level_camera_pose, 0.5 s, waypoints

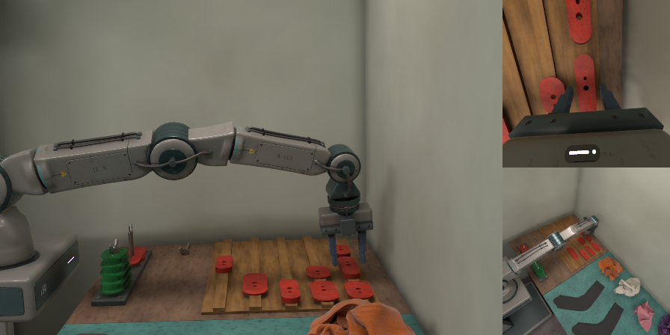R 202 435 1403, 8 98 17, 100 -8 -1, 50. Base. Camera 478, -1 16 99, 100 3 0
R550609601508598517600492499050 B500500500

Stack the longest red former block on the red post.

R550612601509598518600491500028
